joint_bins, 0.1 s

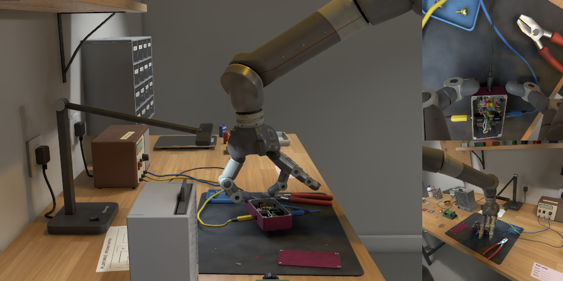R joints -84 56 -47 86 16 75 128, 420 466 905, -2 -15 -99, -49 -86 14, 41, tips 0 -33 158, 30 124 157, 0 31 160, -30 124 158. Torso joints 779. Camera -304 1285 1289, 71 -66 -22, -68 -73 -2

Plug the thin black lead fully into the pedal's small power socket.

128 126 127 126 125 132 128 80 128 128 128 128 128 128 128 128 128 128 128 128 128
